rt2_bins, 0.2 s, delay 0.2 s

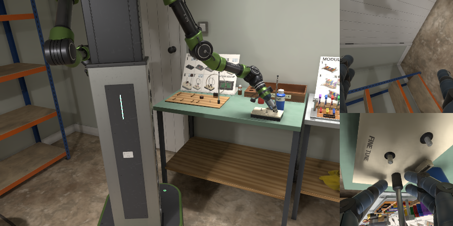R 153 -790 792, 5 -56 -83, 100 0 6, 26, tips 0 -22 145, 12 21 146, -12 21 147. L 316 221 991, 87 0 -50, -50 0 -87, 126, tips 0 75 145, 12 -74 147, -12 -74 147. Base. Camera -1258 -238 1367, 93 3 -37, 1 -100 -6

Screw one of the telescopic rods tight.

0 128 128 127 129 127 176 201 128 128 128 128 128 128 128 128 128 128 128 128 128 128 128 0 128 128 128 128 128 128 128 128 128 128 128 128
